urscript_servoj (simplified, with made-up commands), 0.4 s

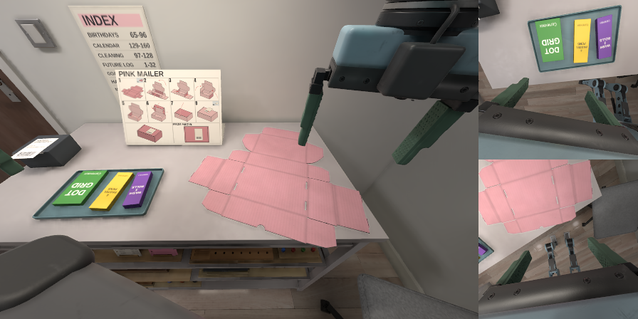R joints 155 21 -86 95 -57 102 -102, 428 -58 298, 0 0 -100, 0 -100 0, 110. L joints 73 127 -37 112 119 -90 -2, 277 567 210, 0 0 -100, 0 -100 0, 110. Torso joints 339. Base. Camera 215 27 426, 70 24 -67, 33 -95 0
right: servoj([2.7002, 0.3717, -1.5060, 1.6624, -1.0014, 1.7758, -1.7721])
right: rq_move(0)
left: servoj([1.2769, 2.2143, -0.6410, 1.9491, 2.0718, -1.5638, -0.0383])
left: rq_move(0)
set_torso([0.339])
set_base([0.000, 0.000, 0.0000])

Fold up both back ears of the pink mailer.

left: servoj([1.3032, 2.1674, -0.6642, 1.9327, 2.0631, -1.5564, -0.0228])
